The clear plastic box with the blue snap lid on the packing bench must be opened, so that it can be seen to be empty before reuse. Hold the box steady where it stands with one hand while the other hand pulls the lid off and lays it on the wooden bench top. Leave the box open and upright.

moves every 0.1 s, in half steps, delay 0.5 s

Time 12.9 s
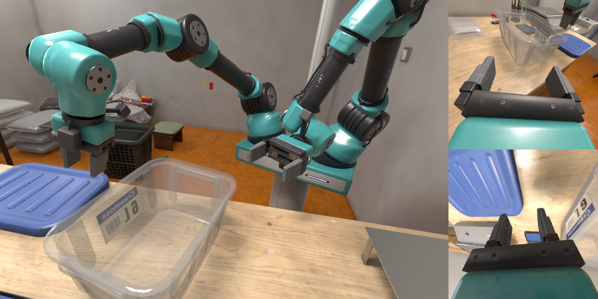C527 R428571354480598504596521483048 L523571368425511435435500576094

hold
hold
hold
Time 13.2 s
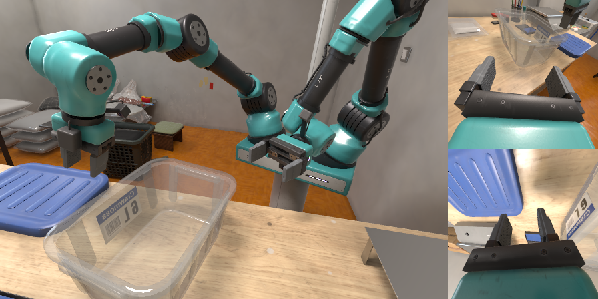C527 R428571354480598504596521483048 L523571368425511435435500576094

done
